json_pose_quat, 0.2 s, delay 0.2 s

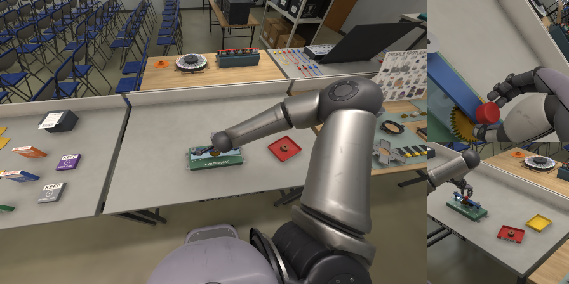R 474 -67 902, 0 0 -100, 100 0 0, 31, tips 12 17 105, 20 61 105, 5 61 106, -8 34 55. Base. Head -8 55. Camera 123 -11 1451, 57 -8 -82, -14 -99 0
{"arm": {"position": [0.474, -0.067, 0.902], "rotation": [0.001, -0.708, -0.707, 0.000], "gripper": 0.031, "thumb": [0.012, 0.017, 0.105], "index": [0.020, 0.061, 0.105], "middle": [0.005, 0.061, 0.106], "ring": [-0.008, 0.034, 0.055]}, "base": [0.000, 0.000, 0.000], "head": [-0.138, 0.960]}

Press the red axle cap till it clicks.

{"arm": {"position": [0.475, -0.068, 0.918], "gripper": 0.013, "thumb": [0.012, 0.026, 0.105], "index": [0.020, 0.052, 0.105], "middle": [0.005, 0.051, 0.105]}, "head": [-0.137, 0.958]}
